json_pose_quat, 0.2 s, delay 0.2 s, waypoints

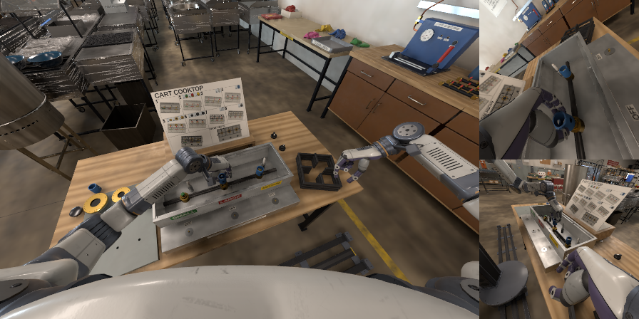R 442 -389 1012, -44 23 -87, 46 89 0, 17, tips 15 24 124, 15 70 125, 6 43 74, -10 40 66, -21 39 59. L 509 77 907, 1 0 -100, -63 78 -1, 29, tips 14 -23 124, 24 -66 126, 6 -67 125, -10 -43 56, -22 -42 51. Base. Head 0 52. Camera 125 0 1525, 62 0 -79, 0 -100 0
{"right": {"position": [0.442, -0.389, 1.012], "rotation": [0.250, -0.230, -0.939, -0.061], "gripper": 0.017, "thumb": [0.015, 0.024, 0.124], "index": [0.015, 0.070, 0.125], "middle": [0.006, 0.043, 0.074], "ring": [-0.010, 0.040, 0.066], "little": [-0.021, 0.039, 0.059]}, "left": {"position": [0.509, 0.077, 0.907], "rotation": [0.005, -0.332, 0.943, -0.002], "gripper": 0.029, "thumb": [0.014, -0.023, 0.124], "index": [0.024, -0.066, 0.126], "middle": [0.006, -0.067, 0.125], "ring": [-0.010, -0.043, 0.056], "little": [-0.022, -0.042, 0.051]}, "base": [0.000, 0.000, 0.000], "head": [-0.001, 0.907]}

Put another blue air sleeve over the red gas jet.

{"right": {"position": [0.441, -0.389, 1.012], "rotation": [0.247, -0.230, -0.939, -0.061], "gripper": 0.018, "index": [0.015, 0.068, 0.125], "middle": [0.006, 0.044, 0.074], "ring": [-0.010, 0.041, 0.066], "little": [-0.021, 0.039, 0.058]}, "left": {"position": [0.509, 0.076, 0.901], "gripper": 0.014, "thumb": [0.015, -0.035, 0.122], "index": [0.023, -0.059, 0.123], "middle": [0.006, -0.064, 0.124], "ring": [-0.010, -0.041, 0.057], "little": [-0.021, -0.041, 0.051]}}
